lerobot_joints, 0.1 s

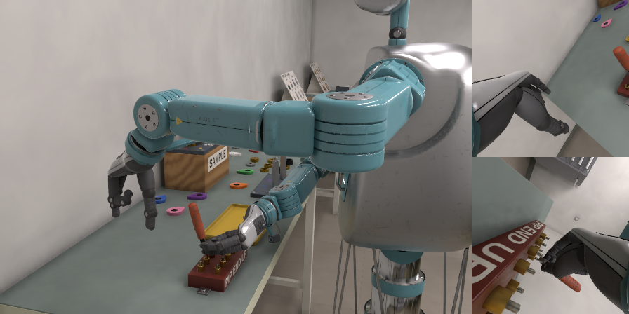R joints 42 -6 -89 79 -34 -27 -3, 398 260 72, 89 36 -29, -36 93 4, 4, tips 14 37 124, 20 55 125, 6 56 126. L joints 44 87 -40 102 91 -54 -6, 460 455 207, 0 0 -100, -95 32 0, 51, tips 15 -1 125, 15 -92 125, 6 -44 74. Torso joints 366. Base. Camera 30 1142 517, 32 -92 -25, -95 -33 0
{"right_j1.pos": 42.1, "right_j2.pos": -6.0, "right_j3.pos": -89.1, "right_j4.pos": 78.5, "right_j5.pos": -34.2, "right_j6.pos": -26.9, "right_j7.pos": -2.7, "right_grip.pos": 4, "right_thumb_x.pos": 14.2, "right_thumb_y.pos": 36.7, "right_thumb_z.pos": 124.2, "right_index_x.pos": 19.7, "right_index_y.pos": 54.9, "right_index_z.pos": 125.2, "right_middle_x.pos": 5.5, "right_middle_y.pos": 56.0, "right_middle_z.pos": 125.5, "left_j1.pos": 44.2, "left_j2.pos": 86.7, "left_j3.pos": -39.5, "left_j4.pos": 101.6, "left_j5.pos": 91.2, "left_j6.pos": -53.8, "left_j7.pos": -6.2, "left_grip.pos": 53, "left_thumb_x.pos": 15.2, "left_thumb_y.pos": -1.5, "left_thumb_z.pos": 124.6, "left_index_x.pos": 15.1, "left_index_y.pos": -92.0, "left_index_z.pos": 125.3, "left_middle_x.pos": 6.2, "left_middle_y.pos": -43.6, "left_middle_z.pos": 74.2, "t1.pos": 366.0, "forward.pos": 0.0, "left.pos": 0.0, "turn_left.pos": 0.0}

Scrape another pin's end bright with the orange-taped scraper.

{"right_j1.pos": 42.0, "right_j2.pos": -5.0, "right_j3.pos": -89.1, "right_j4.pos": 79.2, "right_j5.pos": -34.0, "right_j6.pos": -26.9, "right_j7.pos": -2.7, "right_grip.pos": 0, "right_thumb_x.pos": 21.4, "right_thumb_y.pos": 69.8, "right_thumb_z.pos": 108.1, "right_index_x.pos": 19.4, "right_index_y.pos": 31.0, "right_index_z.pos": 112.3, "right_middle_x.pos": 4.5, "right_middle_y.pos": 46.1, "right_middle_z.pos": 119.5, "left_j1.pos": 44.2, "left_j2.pos": 86.6, "left_j3.pos": -39.5, "left_j4.pos": 101.5, "left_j5.pos": 91.2, "left_j6.pos": -53.8, "left_j7.pos": -6.2, "left_grip.pos": 53, "left_thumb_x.pos": 15.3, "left_thumb_y.pos": -1.5, "left_thumb_z.pos": 124.6, "left_index_x.pos": 15.1, "left_index_y.pos": -91.9, "left_index_z.pos": 125.3, "left_middle_x.pos": 6.2, "left_middle_y.pos": -43.6, "left_middle_z.pos": 74.3, "t1.pos": 365.8, "forward.pos": -0.2, "left.pos": 0.0, "turn_left.pos": 0.0}
